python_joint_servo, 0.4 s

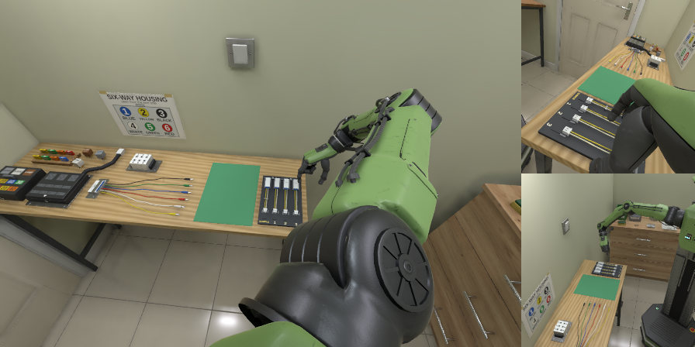R joints -59 88 53 72 70, 238 -576 911, -9 31 -95, 84 54 10, 40, tips 15 9 124, 15 84 126, 6 44 74, -10 40 66. Torso joints 751. Head -55 48. Camera 95 -65 1504, 38 -55 -74, -82 -57 0
arm.servo_j([-1.036, 1.537, 0.919, 1.263, 1.228])
arm.gripper.move(0.040)
arm.move_thumb(0.015, 0.009, 0.124)
arm.move_index(0.015, 0.084, 0.126)
arm.move_middle(0.006, 0.044, 0.074)
arm.move_ring(-0.010, 0.040, 0.066)
torso.move(0.751)
head.move(-0.961, 0.839)

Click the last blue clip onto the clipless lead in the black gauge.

arm.servo_j([-1.041, 1.532, 0.872, 1.358, 1.225])
arm.gripper.move(0.039)
arm.move_index(0.015, 0.085, 0.126)
arm.move_middle(0.006, 0.044, 0.073)
torso.move(0.750)
